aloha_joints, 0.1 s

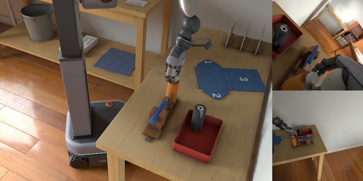R joints 129 2 -41 112 -12 -33 112, 302 -450 135, 0 0 -100, -70 -71 0, 29, tips 12 17 104, 20 59 105, 5 58 105, -9 36 47. Torso joints 805. Base. Camera 37 -1233 773, 12 74 -66, 99 -13 3
[2.244, 0.040, -0.721, 1.962, -0.207, -0.572, 1.961, 0.36, 0.012, 0.017, 0.104, 0.020, 0.059, 0.105, 0.005, 0.058, 0.105, -0.009, 0.036, 0.047, 0.805, 0.000, 0.000, 0.000]

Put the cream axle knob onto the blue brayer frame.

[2.266, -0.023, -0.755, 2.136, -0.378, -0.201, 1.789, 0.47, 0.012, 0.013, 0.104, 0.020, 0.064, 0.105, 0.005, 0.065, 0.105, -0.009, 0.035, 0.051, 0.805, 0.000, 0.000, 0.000]
